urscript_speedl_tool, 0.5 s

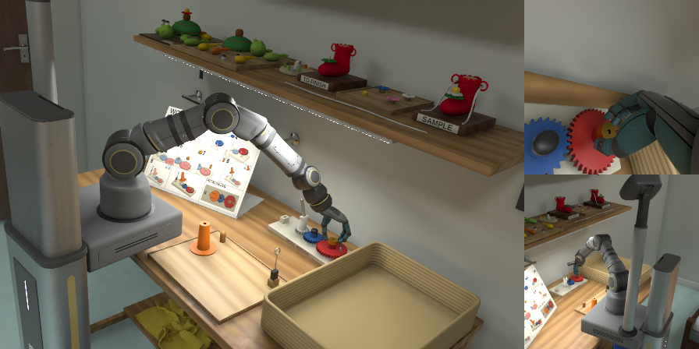R 288 745 1254, 0 100 -1, 100 0 -7, 29, tips 12 19 105, 20 62 106, 5 61 105. Base. Camera 811, 4 41 91, 99 -10 0

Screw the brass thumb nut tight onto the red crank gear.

speedl(in_tool([-0.015, -0.027, -0.001, 0.00, 0.00, 0.00]), a=5)
rq_move(142)
set_thumb([0.000, 0.000, 0.000])
set_index([0.000, -0.003, 0.000])
set_middle([0.000, -0.001, 0.002])
set_base([0.000, 0.000, 0.000])
